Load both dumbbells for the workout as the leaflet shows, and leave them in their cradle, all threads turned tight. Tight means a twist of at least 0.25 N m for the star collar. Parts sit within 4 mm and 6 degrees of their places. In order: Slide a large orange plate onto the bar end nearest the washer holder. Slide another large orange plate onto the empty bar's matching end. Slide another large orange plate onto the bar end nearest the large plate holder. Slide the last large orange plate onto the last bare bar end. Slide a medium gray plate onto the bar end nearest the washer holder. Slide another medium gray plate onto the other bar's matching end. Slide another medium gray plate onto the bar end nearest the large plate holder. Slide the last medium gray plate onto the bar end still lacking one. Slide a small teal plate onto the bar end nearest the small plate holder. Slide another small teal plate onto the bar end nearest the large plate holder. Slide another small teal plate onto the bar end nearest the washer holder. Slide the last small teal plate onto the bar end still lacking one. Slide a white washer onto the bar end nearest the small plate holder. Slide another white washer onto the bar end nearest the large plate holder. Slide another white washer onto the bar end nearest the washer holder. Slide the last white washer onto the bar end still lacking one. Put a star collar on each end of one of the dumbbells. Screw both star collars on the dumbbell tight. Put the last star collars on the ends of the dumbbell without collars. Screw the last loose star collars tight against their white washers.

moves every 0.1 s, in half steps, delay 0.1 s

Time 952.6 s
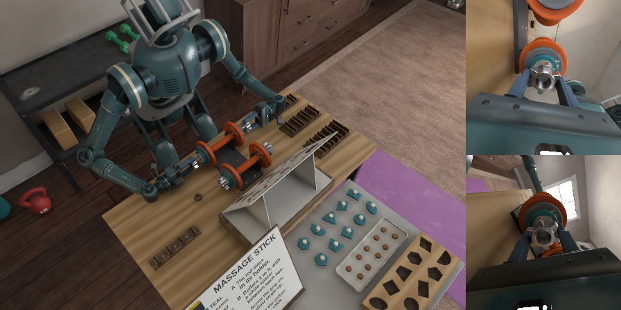C552 R456780459575498566510401486052e351769460 L508781507426500433490401512052e501782603

R492496492 L506496506
R492496492498500502500 L508496506498500498500
hold
hold
R492498492498500502516 L508498506500500498516
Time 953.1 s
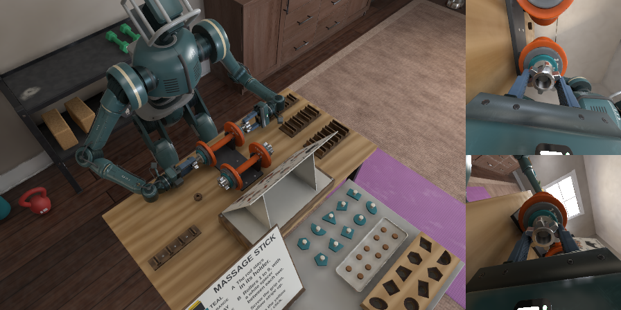C552 R456780459575498566513402483052e350768460 L508781507426500433487402515052e500783602

hold
hold
hold
hold
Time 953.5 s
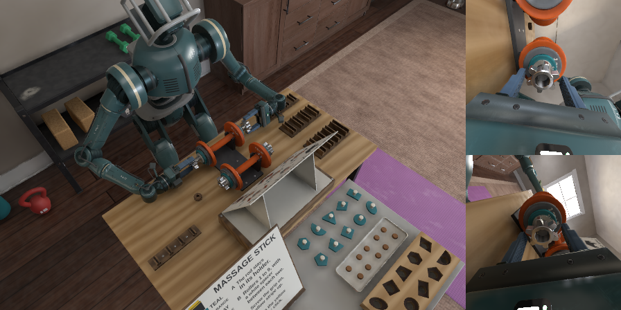C552 R455780458575500566513402484068e349767459 L509781508426500433486402515068e501782602

L498500500
R504500502480500482500 L498500498520500518500
R506500506446498450500e514530528 L496500492554500550500
R506500508420498428500 L496500492580500574500e532478520
R504500504410500420500 L498500496588500582500
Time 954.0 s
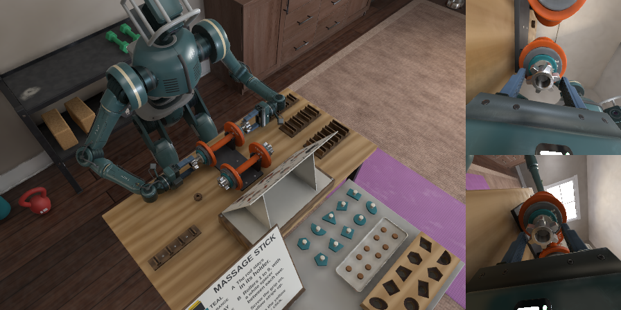C552 R456780459575499566490401511068e352772464 L508781507426500433510401489068e505780604

R502500502412500418500 L500500500588500582500
R500500500410498418500 L500500500590500582500
R500500500412498420500 L500500500588500580500
R500500500412498420500 L500498500588498580500
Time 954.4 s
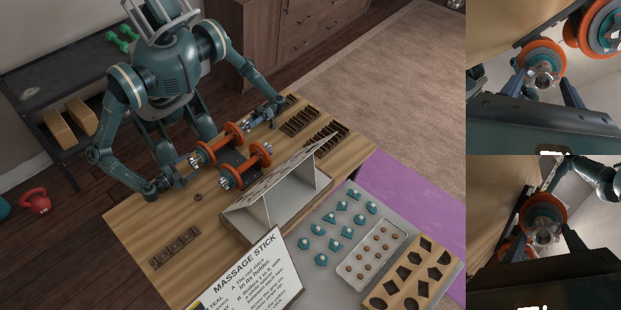C552 R456780459575500566443450565068e357778471 L508781507425500433558450436068e512774609

R502502500412500418500 L502498500590498582500
R502500500412500418500 L500500502588500582500
R500500500410498420500 L500502502588500582500
R500498500410498420500e530520526 L500500500588500580500
